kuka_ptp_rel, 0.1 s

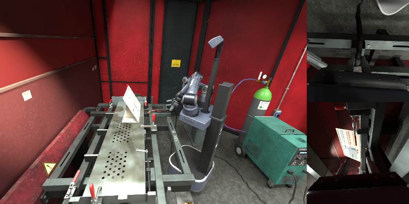R joints 13 79 -15 90 -83 -86 -88, 506 -74 81, 39 92 1, 4 0 -100, 51. L joints -73 83 -37 102 -2 23 100, 403 -15 45, 34 33 -88, -69 72 1, 19. Torso joints 575. Base. Camera -463 1313 836, 60 -69 -41, -74 -68 5

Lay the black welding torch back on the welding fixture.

L: PTP_REL {A1 0.32, A2 0.64, A3 0.14, A4 -0.52, A5 0.31, A6 0.16, A7 0.30}
L: GRIP(0.0)
